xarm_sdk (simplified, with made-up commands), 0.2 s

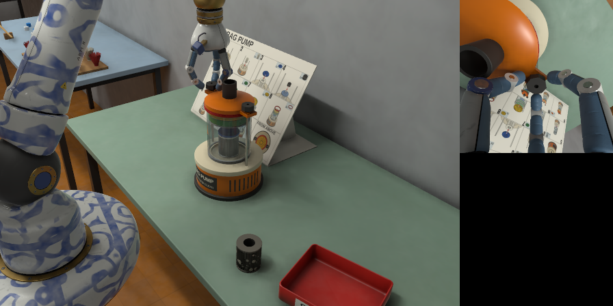R 510 243 254, 0 0 -100, -30 95 -1, 36, tips 0 -26 146, 22 13 146, -22 13 146. Base. Camera 85 -644 665, 40 75 -53, 88 -47 0
arm.set_servo_cartesian([510.2, 243.2, 254.2, -179.7, 0.2, -162.7])
arm.set_gripper_position(213)
arm.move_thumb(0.0, -26.2, 146.2)
arm.move_index(22.1, 13.0, 146.3)
arm.move_middle(-22.1, 12.8, 146.2)
base.move(0.0, 0.0, 0.0)

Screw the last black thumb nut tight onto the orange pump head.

arm.set_servo_cartesian([510.5, 243.4, 254.1, -179.7, 0.1, -134.2])
arm.move_thumb(0.0, -25.6, 146.1)
arm.move_index(21.6, 12.2, 146.3)
arm.move_middle(-22.3, 12.9, 146.3)
base.move(0.1, 0.1, 0.0)
